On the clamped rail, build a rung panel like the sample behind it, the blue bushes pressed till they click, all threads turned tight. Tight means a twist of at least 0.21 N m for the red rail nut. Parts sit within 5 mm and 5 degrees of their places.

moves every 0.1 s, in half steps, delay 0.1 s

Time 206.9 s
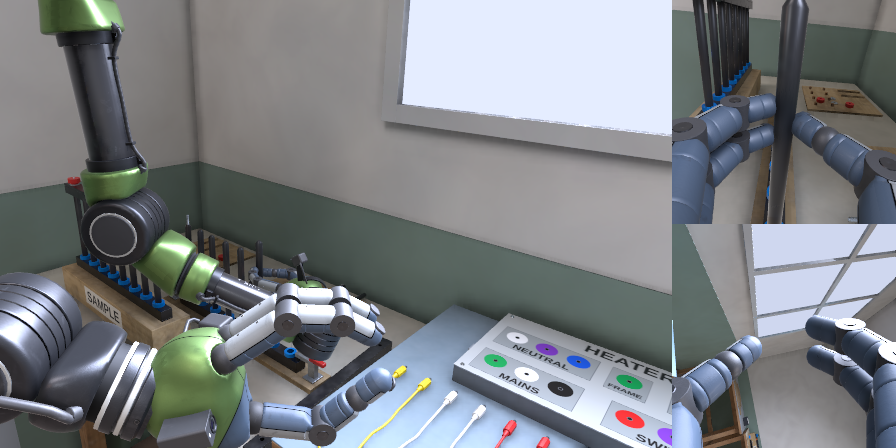C520 R507550321597475507475403498030t500476646i512523647m488523647e363542311 L467609473424500565565501576008t500513643i512488646m488488646e423567425

L490502509
L494506506
L495510502
L497512501
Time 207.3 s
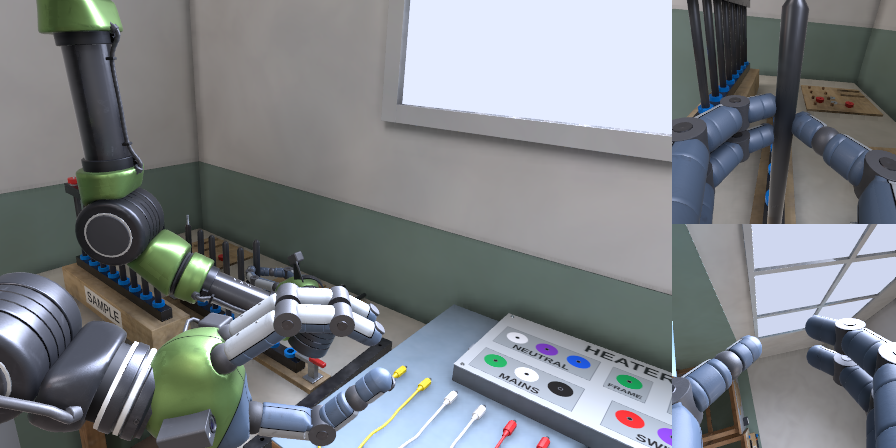C520 R507550321596475507475403498030t500476646i512523647m488523647e363542311 L465610475425500566566501575008t500513643i512488646m488488646e421567425

L500514500
L500514500i500520490m500520490
L498512499
L498512499
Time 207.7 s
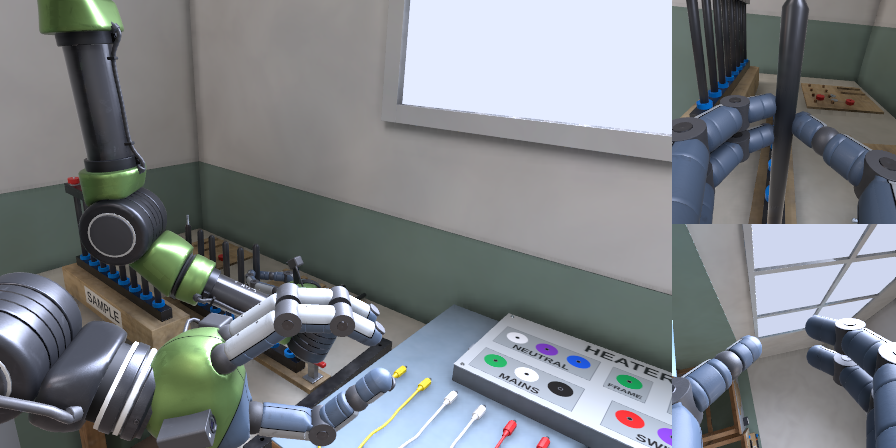C520 R507550321597475507475403498030t500476646i512523647m488523647e363542311 L465612475425500566566501575008t500513643i512488646m488488646e423567425

L500512500
L500514500
L500512500
L498512499
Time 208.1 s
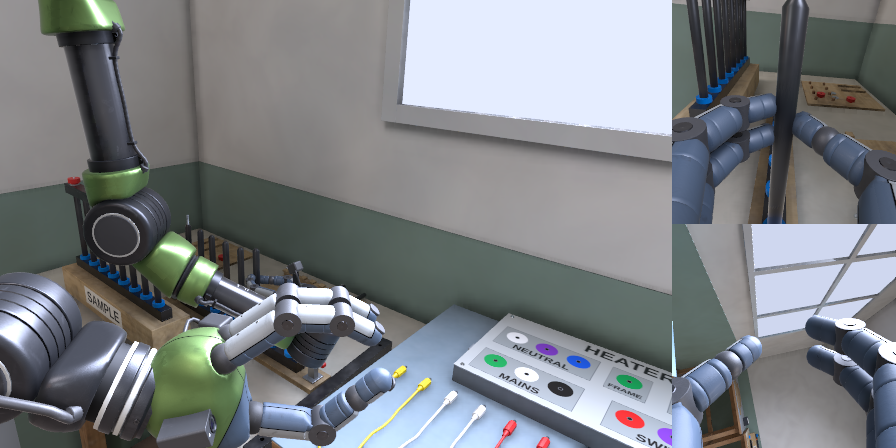C520 R507550321597475507475403498030t500476646i512523647m488523647e363542311 L465615475425500566566501575007t500513644i512488645m488488646e424566425

L498512499
L498514499
L498512499
L500508500
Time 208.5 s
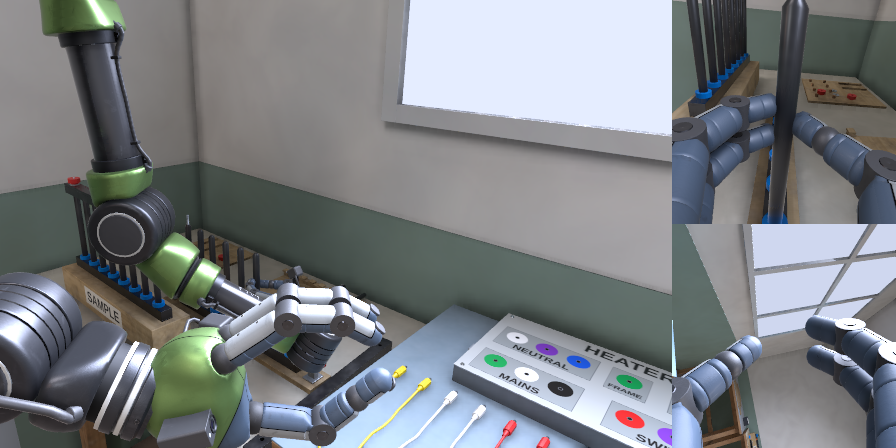C520 R507550321597475507475403498030t500476646i512523647m488523647e363542311 L465617475425500566566501575007t500513644i512488645m488488646e426566425

hold
Lt500481492
L500500500
hold
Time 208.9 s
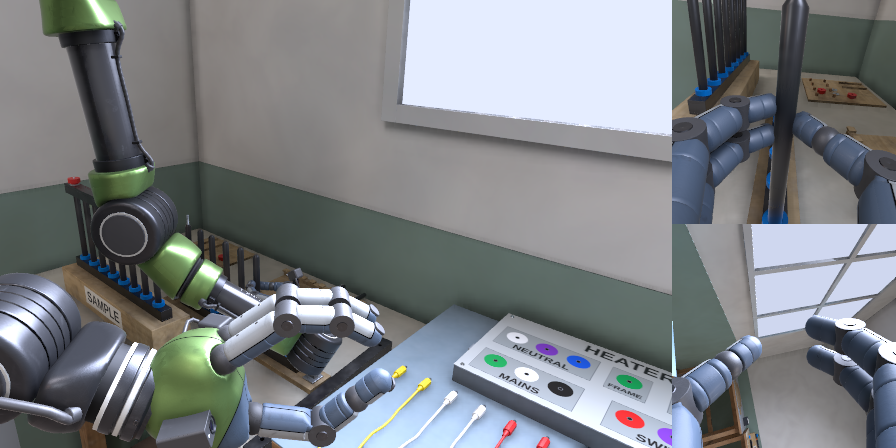C520 R507550321596475507475403498030t500476646i512523647m488523647e363542311 L465618475425500566566500575008t500513644i512488645m488488646e427566425

hold
hold
hold
hold
Lt500487494i500512494m500513494
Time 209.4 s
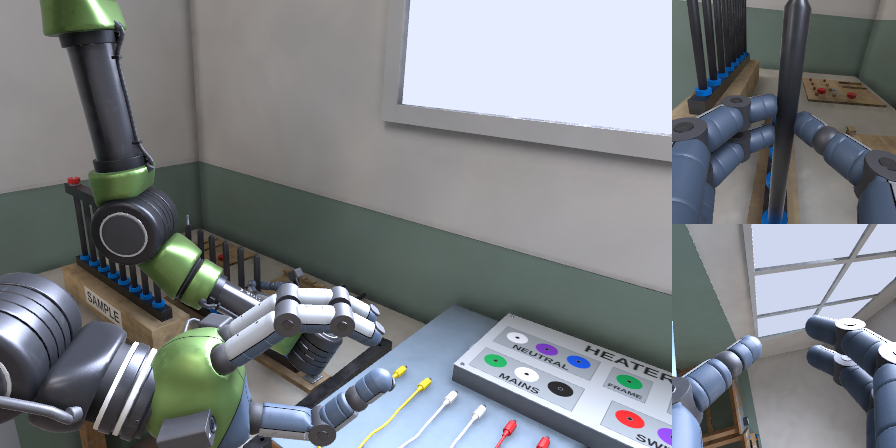C520 R507550321596475507475403498030t500476646i512523647m488523647e363542311 L465618475425500566566501575008t500514644i512489645m488489645e427566425

L500500500t500497499i500503499m500503499
L501500498t500501500i500499500m500499500
L506498496t500502500i500498500m500498500
L526494479499498497500
L546492465500496494500
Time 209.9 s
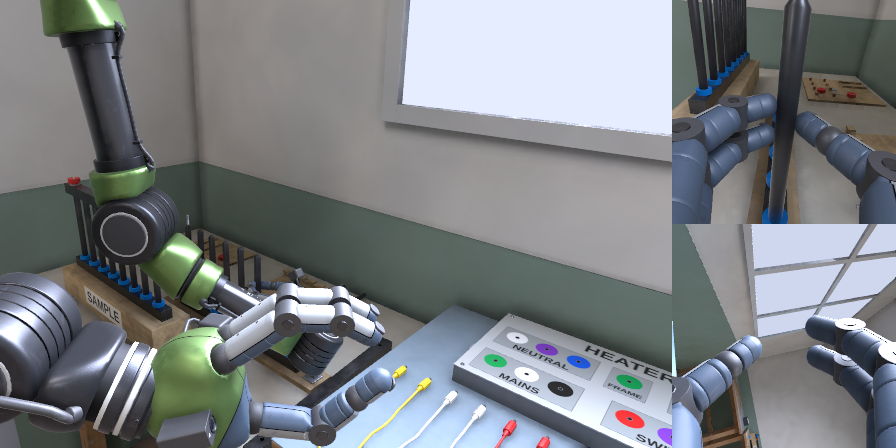C520 R507550321597475507475403498030t500476646i512523647m488523647e363542311 L466618474425500566566501575012t500516645i512487646m488487646e427566425

L553496474501490484500i500499500m500498500
L548502495503480473500t500501501i500497501m500497501
L537508517502474465500i500497501m500497501
L529512527502472463500t500502501i500497501
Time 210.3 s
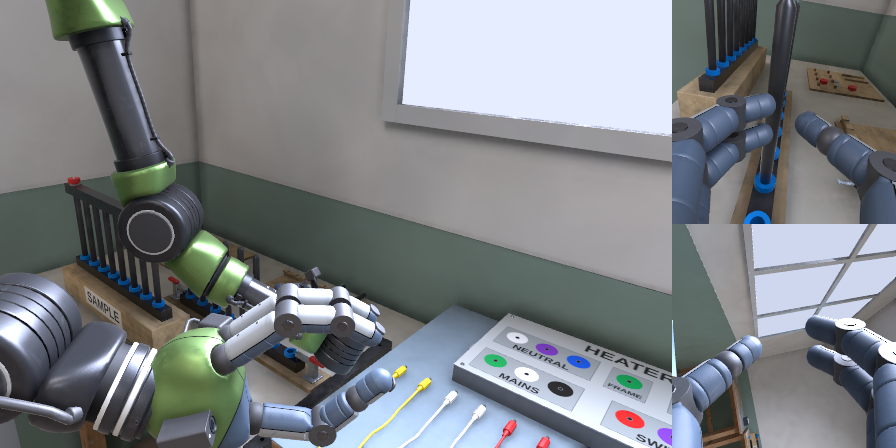C520 R507550321597475507475403498030t500476646i512523647m488523647e363542311 L475618471420508560559493580015t500517645i512485646m488485646e437565425

L523512531502474463500m500498500
L523512531502474463500
L523512531503474461500m500499500
L521512531503474461500
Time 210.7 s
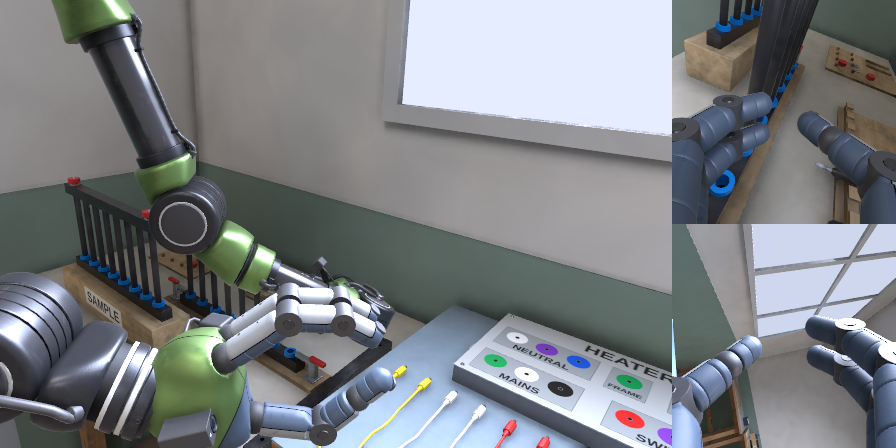C520 R507550321597475507475403498030t500476646i512523647m488523647e363542311 L479621476415527546541480589018t500518645i512483646m488483646e447562427

L521510531503474461500
L521510531502474463500
L521512531502472463500
L521512532502472463500
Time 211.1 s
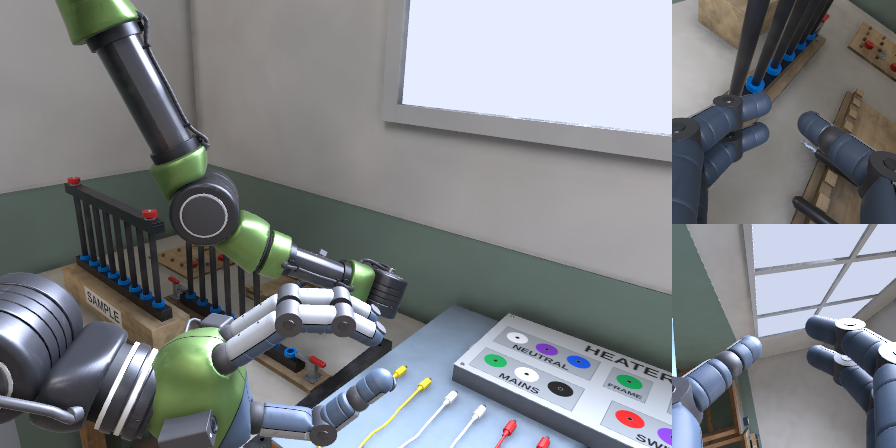C520 R507550321597475507475403498030t500476646i512523647m488523647e363542311 L484623481418547532520471593018t500518645i512483647m488483646e452560431

L521512532502474463500
L521510531503474461500
L519510530503474461500
L517512529502474463500
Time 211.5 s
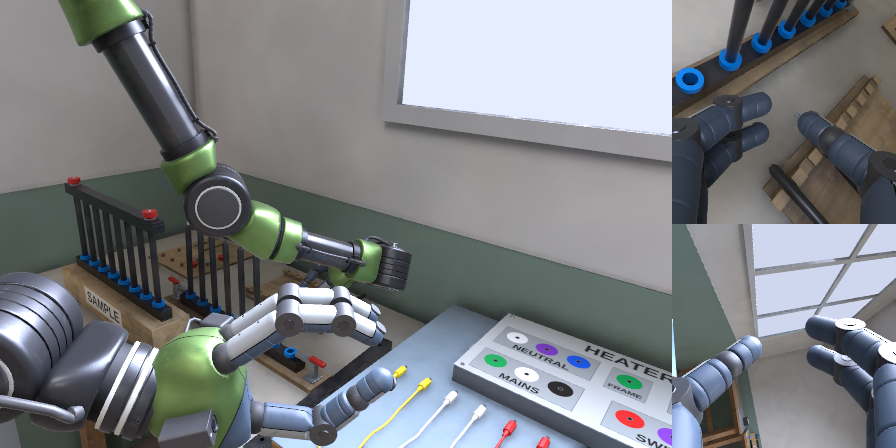C520 R507550321597475507475403498030t500476646i512523647m488523647e363542311 L488626486427565519496467594018t500518645i512483647m488483646e455559436

L519512530502474463500
L519512530502472463500
L519512530505472461500
L519512530505474461500
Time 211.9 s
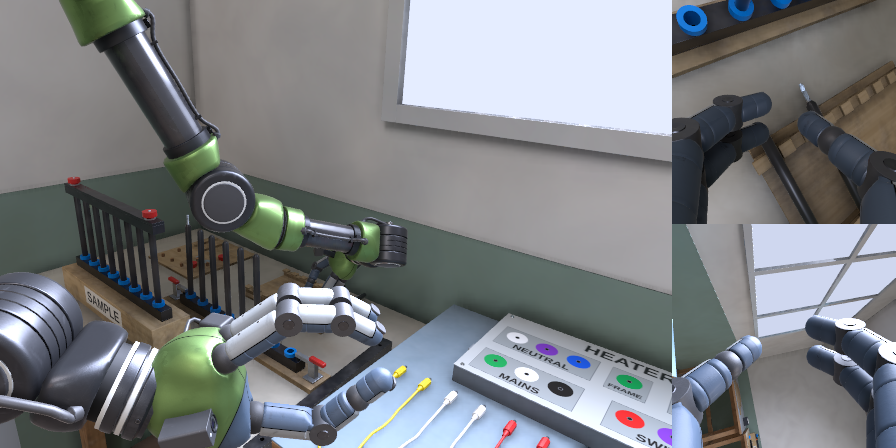C520 R507550321597475507475403498030t500476646i512523647m488523647e363542311 L492629492441580509473470591018t500518645i512483647m488483646e455558440

L517512529502474463500
L517512529502474463500
L517512529502472463500
L517512529503472461500
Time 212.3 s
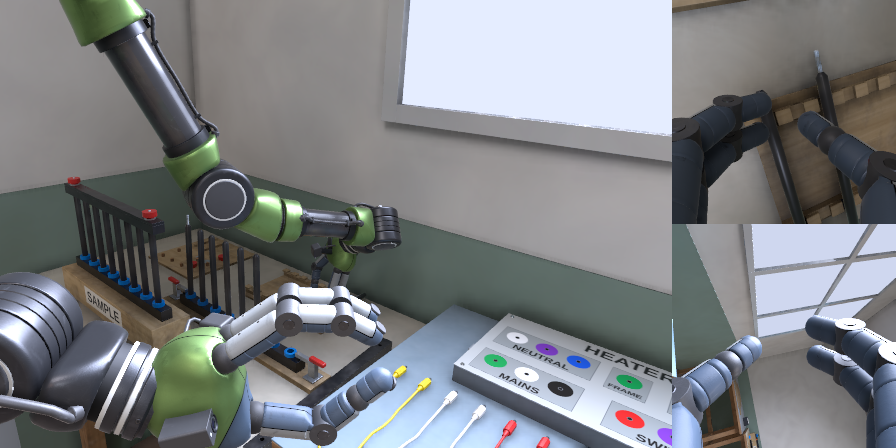C520 R507550321597475507475403498030t500476646i512523647m488523647e363542311 L496632497461592503451477584018t500518645i512483647m488483646e454558443

L517512529503474461500
L518514527502474463500
L518514527504474463500
L516518527504474465500
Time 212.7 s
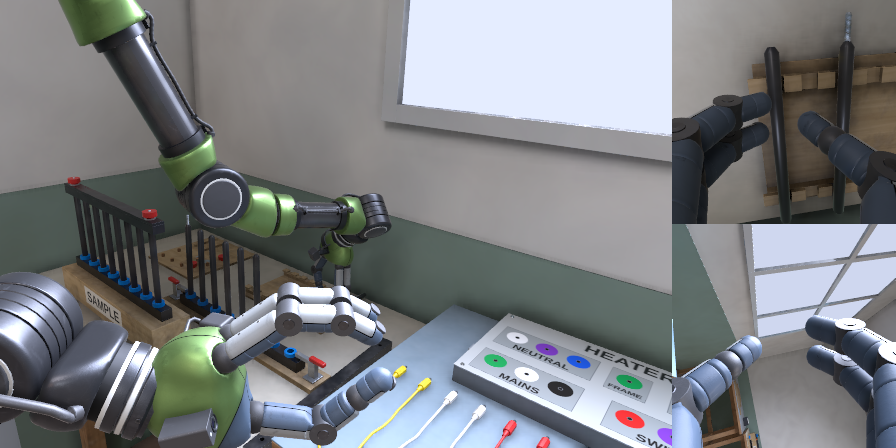C520 R507550321597475507475403498030t500476646i512523647m488523647e363542311 L500635502483599499434489574018t500518645i512483647m488483646e451558445

L512532521503480472500
L508542513501486479500
L502534505
L500516500
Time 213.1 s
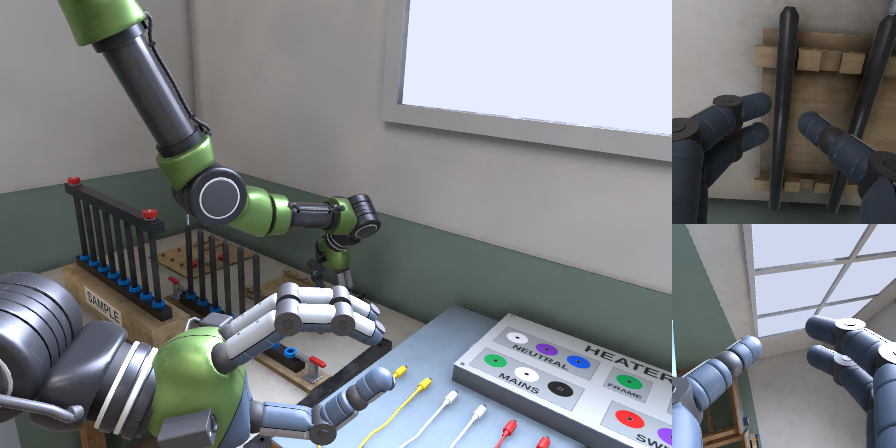C520 R507550321597475507475403498030t500476646i512523647m488523647e363542311 L503641506500600499424500566018t500518645i512483647m488483646e449559447

hold
hold
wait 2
L498514499
L498528499502498501500
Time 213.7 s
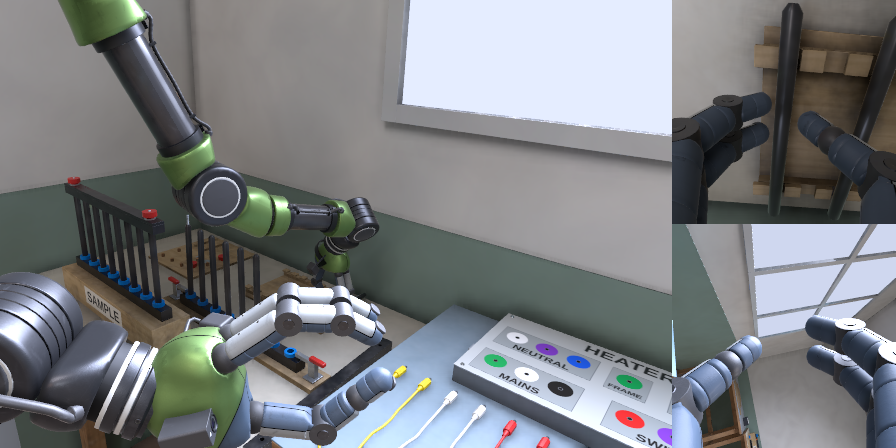C520 R507550321597475507475403498030t500476646i512523647m488523647e363542311 L503642506501600499424501565018t500518645i512483647m488483646e449559448

L498534499
L501530498
L501518498
hold
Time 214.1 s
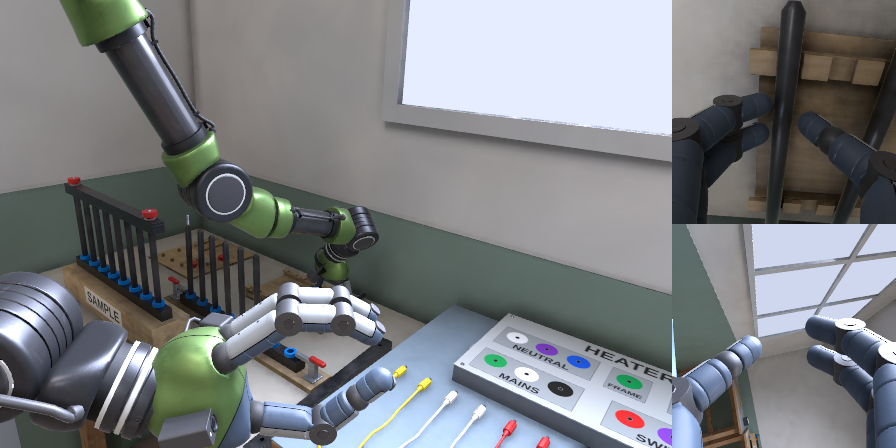C520 R507550321597475507475403498030t500476646i512523647m488523647e363542311 L503648506500600500424500565018t500518645i512483647m488483646e452557449

L498500499
hold
hold
Lt500495500i500505500m500504500
hold
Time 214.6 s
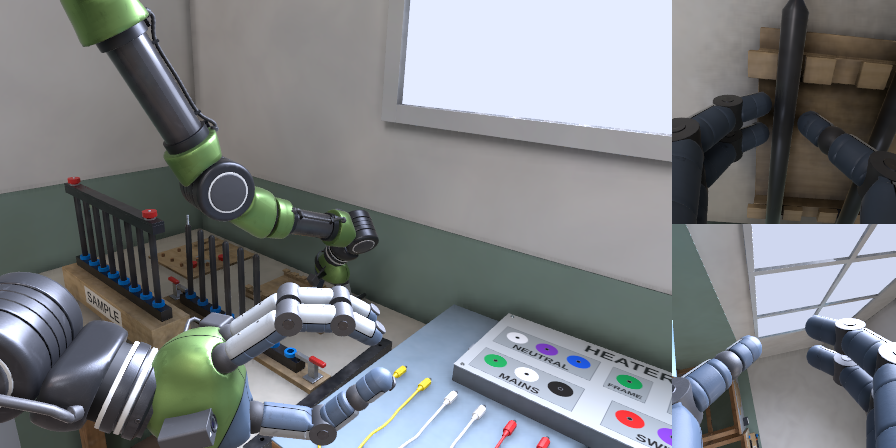C520 R507550321597475507475403498030t500476646i512523647m488523647e363542311 L503649506500600500424500565018t500518646i512483647m488483646e452557449

Lt500495500i500505500m500505500
Lt500496498i500503499m500502499
Lt500487494i500510496m500509496
Lt500479489i500517492m500516493
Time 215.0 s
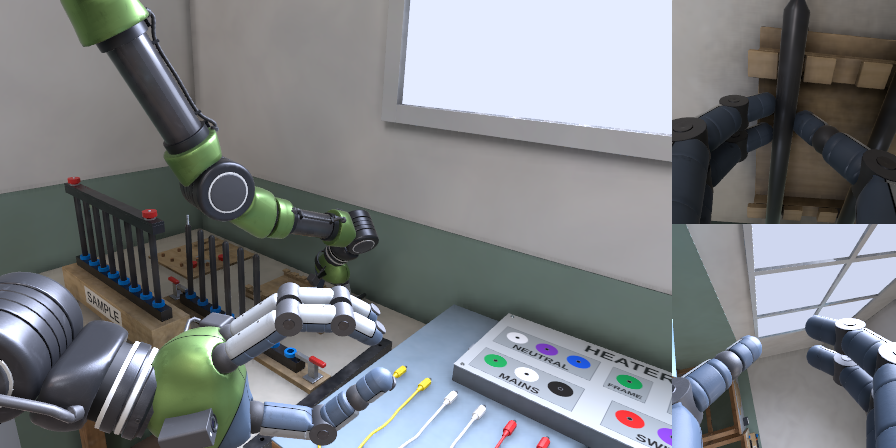C520 R507550321597475507475403498030t500476646i512523647m488523647e363542311 L503649506500600500424500565011t500514645i512487647m488486646e452557449

L498480499t500478488i500518491m500517492
L499448497501502503500t500478488i500519491m500518492
L494430492501506509500
L491432482502516520500i500519491
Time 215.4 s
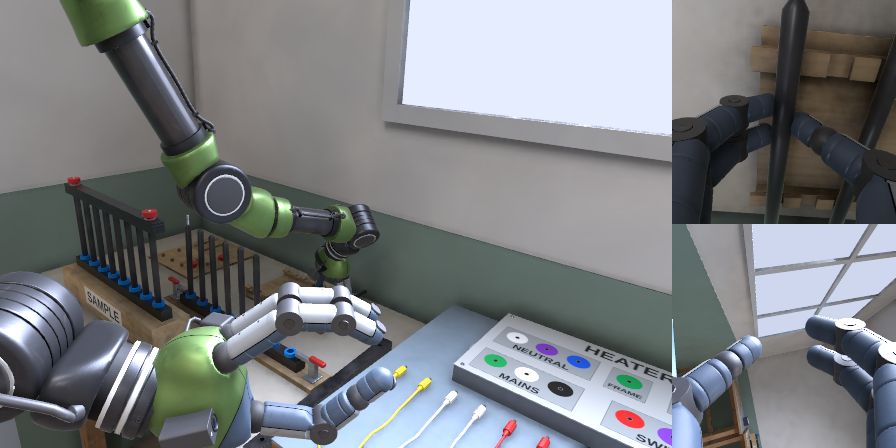C520 R507550321597475507475403498030t500476646i512523647m488523647e363542311 L503644506499600501424499565008t500512644i512487646m488487646e451558448

L486448474503522528500
L485464469503528533500
L485472469503528535500
L485476469503528535500
